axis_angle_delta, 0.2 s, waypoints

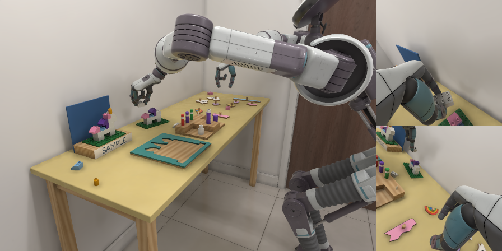R 637 -210 176, 0 1 -100, 94 33 0, 27, tips 21 25 154, 22 90 155, 9 55 93. L 911 233 137, 30 -17 -94, -52 -86 -1, 13, tips 21 -35 153, 23 -82 154, 9 -56 79. Base. Camera 92 1189 461, 46 -82 -34, -87 -49 -1

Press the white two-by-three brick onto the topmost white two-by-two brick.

right position: 0.1 0.1 0.0; gripper: 2.7; thumb: 0.0 0.0 0.0; index: 0.0 0.0 0.0; middle: 0.0 0.0 0.0
left position: -0.7 -4.4 0.0; rotation: -0.01 0.00 -1.00 29.1; gripper: 0.0; thumb: 0.1 -1.2 -0.3; index: 0.1 1.2 -0.3; middle: 0.0 0.1 0.0
base: 0.0 0.0 0.0
